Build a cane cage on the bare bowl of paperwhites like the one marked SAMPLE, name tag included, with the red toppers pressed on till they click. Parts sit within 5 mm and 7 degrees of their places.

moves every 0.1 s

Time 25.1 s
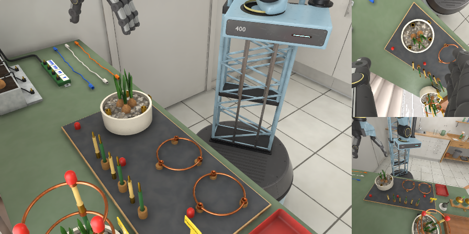C538 R449578461500600500595500468152t500408676i530590678m500590678r470590678e530453521

hold
Ri500503499r500503499
Ri500513494r500513494
Ri500521490r500521490
Ri500528482r500528482
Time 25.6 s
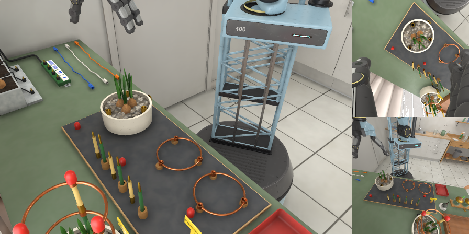C538 R449578461500600500595500468152t500408676i530606671m500590678r470606671e530453521

Ri500521485r500521485
Ri500512490r500512490
hold
Ri500508494r500508494
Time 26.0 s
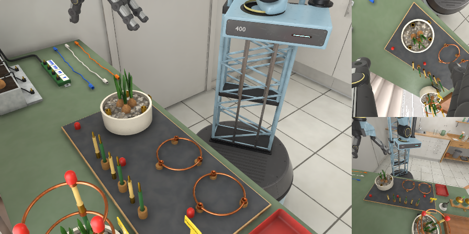C538 R449578461500600500595500468152t500407676i530618663m500590678r470618663e530453521

Ri500507494r500507494
R502502495t500504500m500497500
R504506487t500507500m500493500
R507511477500499500500t500510500m500490500
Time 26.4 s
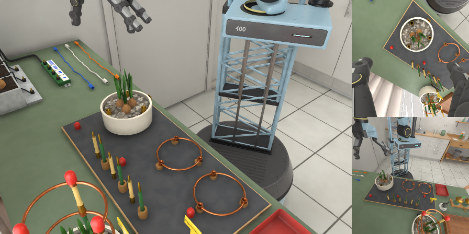C538 R450579457500600500595500468149t500412676i530625657m500585679r470625657e529454520

R509514470t500511500m500489500
R511517464500498499500t500510499m500490499
R512519458t500508499m500489499
R514521454499498500500t500507499m500489499
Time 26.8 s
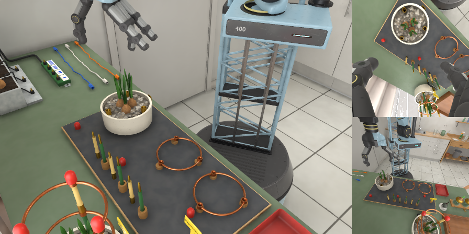C538 R455587441501600500595499470124t500424676i530625657m500571678r470625657e523457513

R515522452499498500500t500506500m500489500
R515522452499497500500t500507500m500489500
R514522451499497499500t500507500m500489500
R515522452499497499500t500508500m500489500
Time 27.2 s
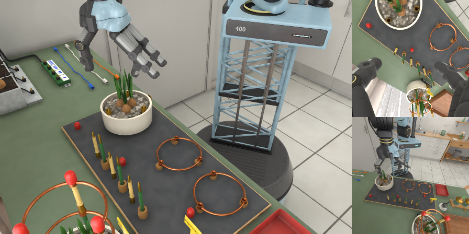C538 R461596421502600500597498474104t500431676i530625657m500558678r470625657e516463502

R515522452499497500500t500509500m500488500
R515523452499497500500t500509500m500488500
R514523452t500509500m500488500
R514522452500498499500t500509500m500488500
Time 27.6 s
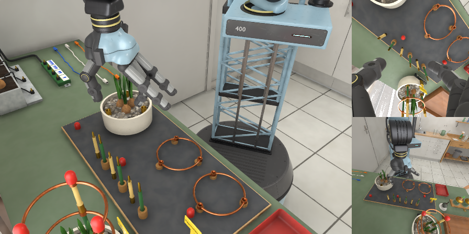C538 R468606400503600500597497477081t500440676i530625657m500545678r470625657e510472488

R515522452499497499500t500509500m500488500
R515522452499497500500t500509500m500488500
R514521454499497500500t500509500m500488500
R514520457t500511500m500490500
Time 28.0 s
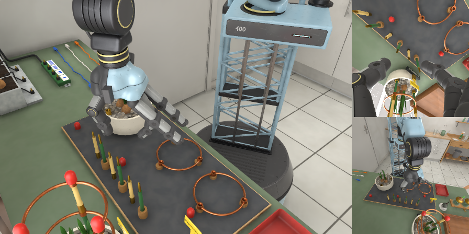C538 R474615380504600500598496481058t500450676i530625657m500531678r470625657e507483473

R512519461499498500500t500512500m500496500
R510517465t500512500m500496500
R509515469499499500500t500512500
R508516475499499500500t500512500
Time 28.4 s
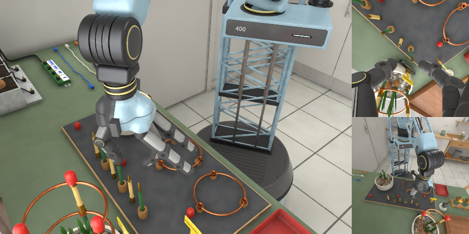C538 R479622366505600500598495483040t500462676i530625657m500526678r470625657e506492461

R506517481t500505500
R503517489499499500500t500511497i500498502m500482494r500498502
R502515494t500502500i500499500m500500501r500499500
R501511499t500504500m500503501
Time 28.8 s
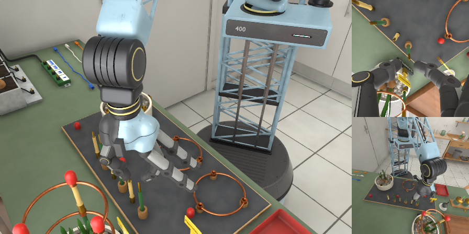C538 R480629362505600499599495484024t500470675i530622659m500518676r470622659e505498456

Rt500502501i500502498r500502498
R500501500
hold
Ri500503497m500500501r500503497
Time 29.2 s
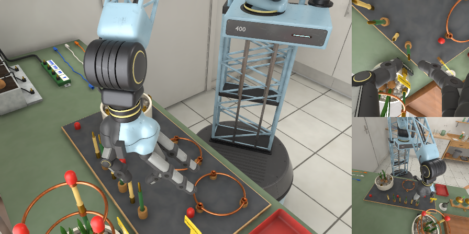C538 R480630361505600499599495484030t500472676i530623659m500525678r470623659e505499455

R499508501t500503500m500496500
R499521501t500505500m500495500
R499531501501500500500t500505500i500503497m500494499r500503497
R500532501t500505500m500494500
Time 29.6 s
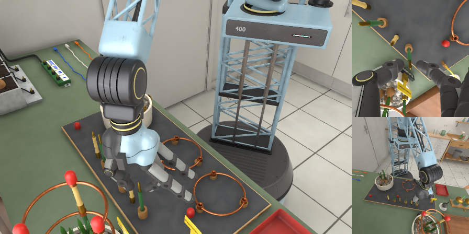C538 R480639362505600500599495484021t500476676i530621661m500521678r470621661e504503453

R500524500t500505500m500495500
R500515500t500505500m500495500
R500507500t500505500m500495500
Rt500505500m500495500
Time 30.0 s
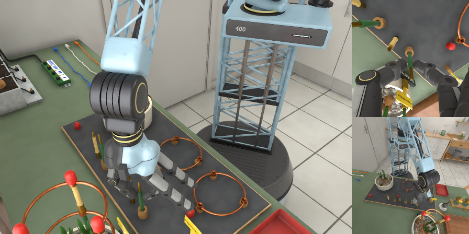C538 R480645362505600500599495484010t500482676i530621661m500515678r470621661e503507451

Rt500505500m500495500
Rt500505500m500495500
Rt500504498i500503497m500493497r500503497
Rt500510495i500500499m500482491r500500499
Rt500516492i500496503m500472485r500496503
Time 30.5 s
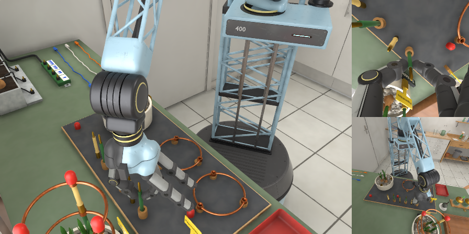C538 R480645362505600499599495484004t500484676i530619662m500512678r470619662e503507451

R500496500t500518491i500494505m500473485r500494505
R500489500t500518492i500495504m500472486r500495504
R500480500i500496503r500496503
R500473500500502500500i500497502r500497502e502486510
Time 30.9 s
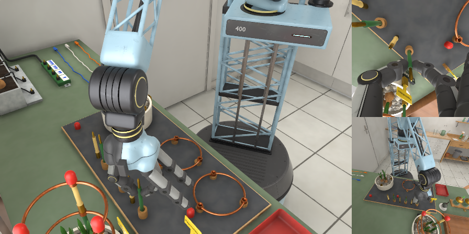C538 R480641362505600499599495484003t500485675i530612668m500511678r470612668e503505452

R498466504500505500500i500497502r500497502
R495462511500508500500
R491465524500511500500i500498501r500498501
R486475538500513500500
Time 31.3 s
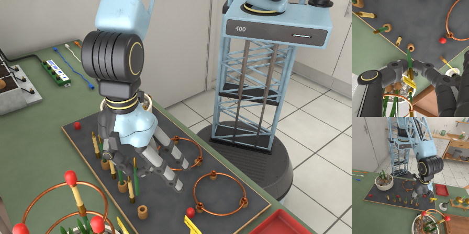C538 R478626367504600498596496474003t500485675i530608670m500511678r470608670e505494460

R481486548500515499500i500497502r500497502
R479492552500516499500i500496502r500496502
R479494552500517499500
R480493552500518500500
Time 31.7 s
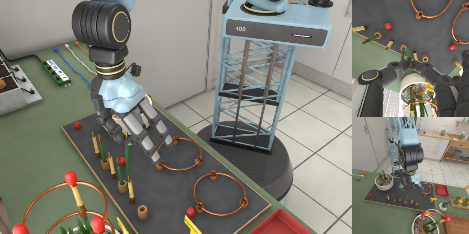C538 R469622387504600497588495452000t500488674i530604672m500506675r470604672e505484474

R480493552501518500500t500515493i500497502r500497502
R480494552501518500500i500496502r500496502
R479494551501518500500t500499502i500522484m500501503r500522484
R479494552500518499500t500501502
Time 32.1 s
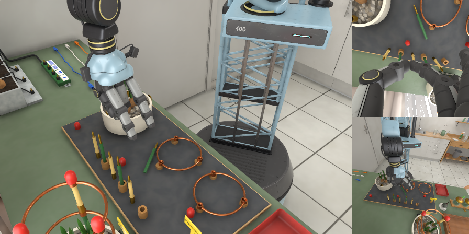C538 R460619409503600496572495430000t500488674i530604672m500506676r470604672e507476485

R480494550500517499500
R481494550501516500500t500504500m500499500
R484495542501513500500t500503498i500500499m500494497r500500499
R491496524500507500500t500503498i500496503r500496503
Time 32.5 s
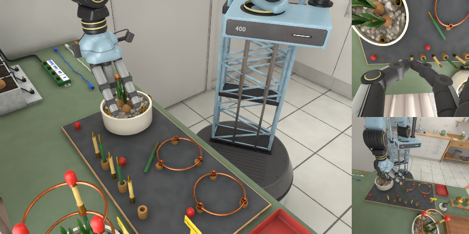C538 R452617429503600495553495416000t500488676i530624658m500508679r470624658e508470496

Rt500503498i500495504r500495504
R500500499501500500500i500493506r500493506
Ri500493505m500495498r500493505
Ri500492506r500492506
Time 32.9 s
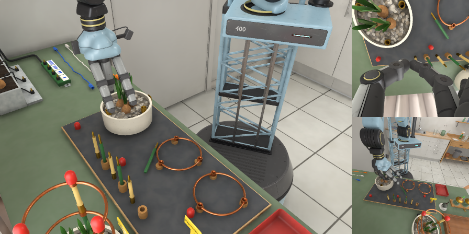C538 R451616431503600496552495415000t500488676i530617663m500507678r470617663e509470496

R502502498500499500500t500502499i500496503m500497498r500496503
R506508493499497500500t500498499i500503498m500502499r500503498
R511514487499494500500t500493500i500510493m500509500r500510493
R515518483500491499500t500491500i500511491m500512500r500511491
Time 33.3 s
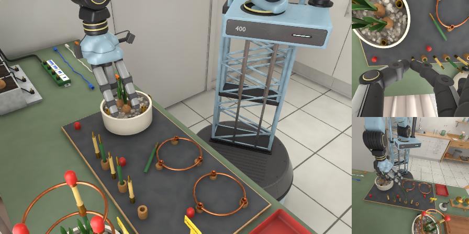C538 R454620429503600495556494417000t500486675i530616664m500509677r470616664e507471495

R518521480500487499500m500510501
R520524477499485500500
R521526476499483500500t500499500m500501500
R521526475499483499500
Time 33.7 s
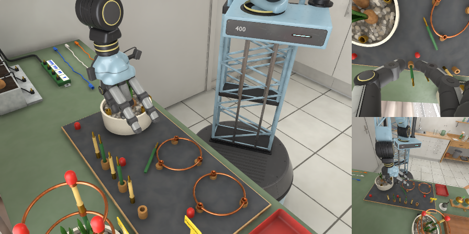C538 R462629420505600495572493431016t500479676i530624657m500519678r470624657e504477489

R520525476499483499500
R519525477499483499500
R520524476499483499500
R520524477499483499500
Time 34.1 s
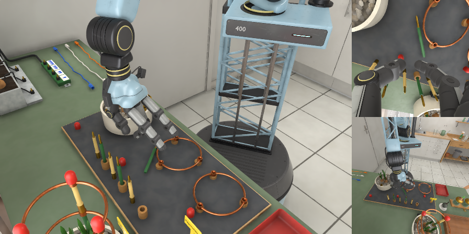C538 R471640409508600496587491451016t500479676i530624657m500518678r470624657e499485481

R518523479499485499500
R516521481499487499500
R513521484499490499500
R509520489499492499500
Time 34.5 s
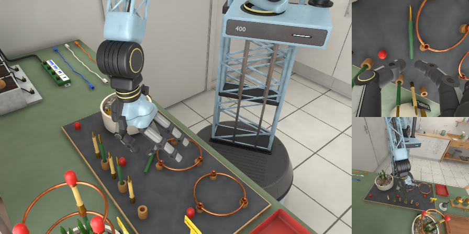C538 R478650401510599497595490469015t500479676i530624657m500518678r470624657e495493474

R506518493500494500500
R503516497500495500500
R502512499
hold
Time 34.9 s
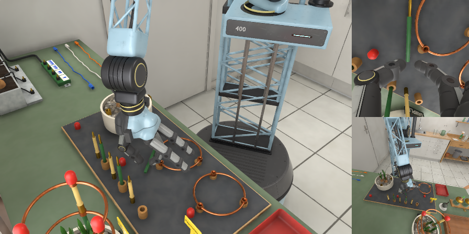C538 R479657399511599498596489476015t500479676i530624657m500518678r470624657e493499471

hold
R500499500
hold
R499503500
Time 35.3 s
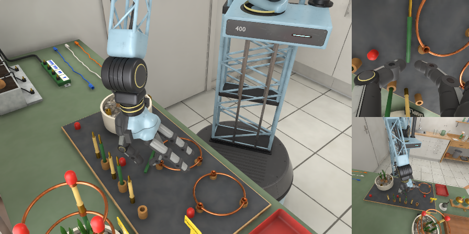C538 R479657400511599498596489476015t500479676i530624657m500518678r470624657e493499471

R500510500500499500500
R500514500
R500514500
R500510501
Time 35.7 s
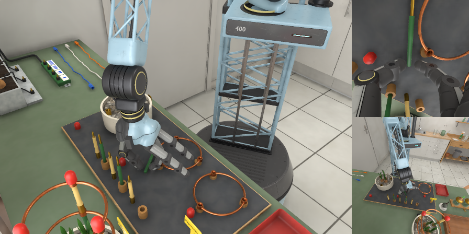C538 R479662400511599498597489477015t500479676i530624657m500518678r470624657e492502469

R501506501
R501503500
hold
hold
Rt500502500m500497500
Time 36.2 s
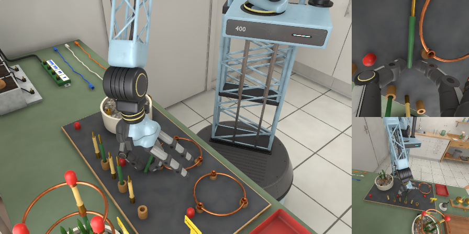C538 R479663400510599498597489477015t500480675i530624657m500518678r470624657e492503468

Rt500504500m500496500
Rm500496500
Rm500495500
Rt500504500m500495500
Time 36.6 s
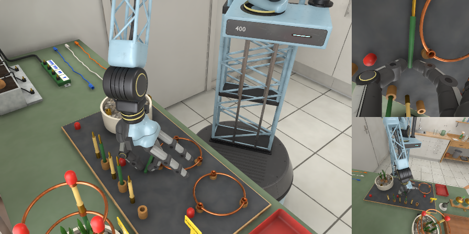C538 R479663400510599498597490477009t500482676i530624657m500514678r470624657e492503468

Rt500504500
Rt500504500m500495500
Rt500505500m500495500
Rt500505500
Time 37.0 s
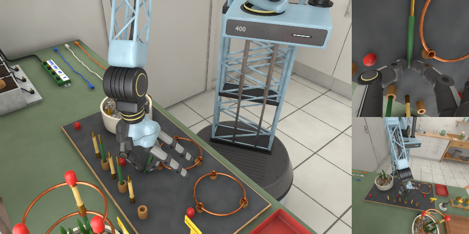C538 R479663400510599498597490477001t500484676i530624657m500509678r470624657e492503468

Rt500505500
Rt500502499m500497498
Rt500504498i500494505m500492496r500494505
Ri500493506r500493506
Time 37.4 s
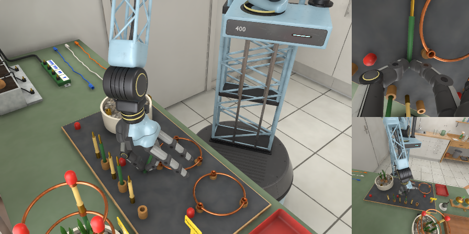C538 R479663400510599498597490477000t500485676i530624658m500507677r470624658e492503468

Rt500505498i500493506r500493506
Ri500492506m500494498r500492506
Ri500492506r500492506
Ri500492506r500492506
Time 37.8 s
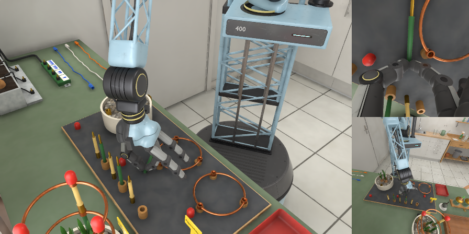C538 R479663400510599498597489477000t500486676i530614665m500506677r470614665e492503468

R500502500500498499500i500492505r500492505
R498502502500492499500i500492505r500492505
R497502503500487500500
R497502504500486500500i500494503r500494503
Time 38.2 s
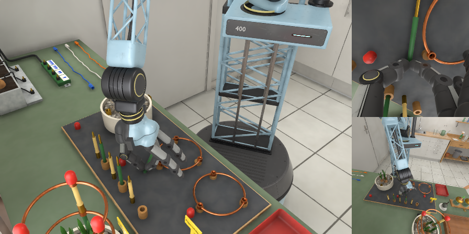C538 R479663400511599499599489487000t500487675i530605671m500506677r470605671e490504470

R496502505500486500500
R495502506500486500500i500496502r500496502
R495503506500486500500
R496502506500486500500
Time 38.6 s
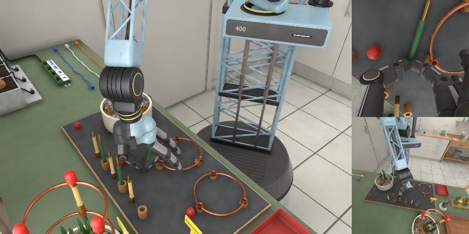C538 R477663402511599500599489507000t500488675i530601673m500507678r470601673e487505473

R495502507500485500500
R495502507501485500500m500492497
R496502506501488500500
hold
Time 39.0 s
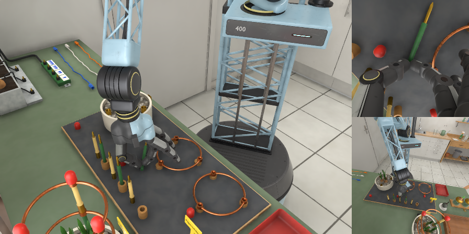C538 R476663404511599503596488527000t500488675i530600674m500507678r470600674e485507475

hold
hold
hold
Rt500502499m500496498
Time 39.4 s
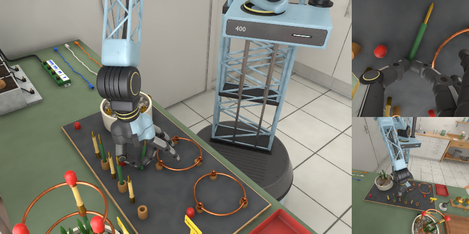C538 R476663404511599503595488528000t500488675i530600674m500507678r470600674e485507475

Rt500501500m500499500
R500501501t500499500m500501500
hold
R500498501t500498500m500501500
